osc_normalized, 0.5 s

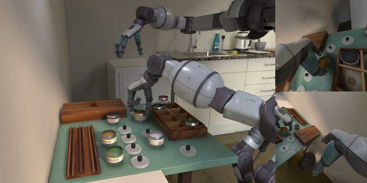R 660 -417 1052, 1 0 -100, 94 34 1, 119, tips 21 -14 152, 30 130 154, 6 130 155. L 701 -66 836, 1 0 -100, -65 76 0, 39, tips 21 -17 154, 21 -99 155, 9 -54 92. Base. Camera 940 857 1196, -23 -93 -28, -97 25 -1

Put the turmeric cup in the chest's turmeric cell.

[0.000, 0.000, 0.000, 0.000, 0.000, 0.000, -1.00, 0.000, 0.000, 0.000, 0.000, 0.000, 0.000, 0.000, 0.000, 0.000, 0.003, -0.001, -0.031, 0.000, 0.000, 0.000, 0.54, 0.000, -0.028, 0.000, 0.007, 0.048, 0.000, 0.000, 0.000, 0.000, 0.000, 0.000, 0.000]
